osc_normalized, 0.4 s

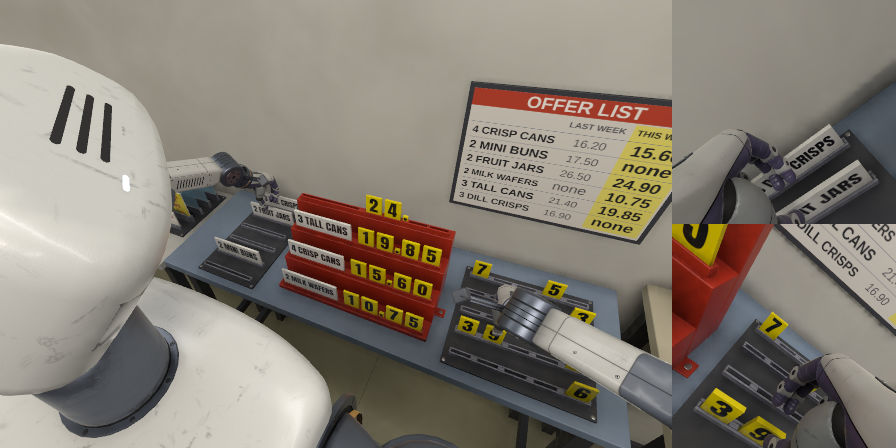R 522 -293 887, 4 1 -100, 100 0 4, 27, tips 15 26 125, 24 68 125, 7 67 125, -10 40 66, -21 39 60. L 692 413 887, 4 0 -100, -100 1 -4, 26, tips 15 -26 124, 23 -67 126, 7 -67 125, -10 -40 66, -21 -39 59. Base. Camera 25 -206 1571, 64 37 -67, 44 -90 -8

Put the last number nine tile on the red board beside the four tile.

[-0.001, -0.003, -0.059, 0.000, 0.000, 0.000, 0.67, 0.000, 0.037, 0.000, -0.006, -0.032, 0.000, 0.000, -0.028, 0.002, 0.000, 0.000, 0.000, 0.000, 0.000, 0.000, 0.000, 0.000, 0.000, 0.000, 0.000, 0.000, 0.45, 0.000, 0.000, 0.000, 0.000, 0.000, 0.000, 0.000, 0.000, 0.000, 0.000, 0.000, 0.000, 0.000, 0.000, 0.000, 0.000, 0.000, 0.000]
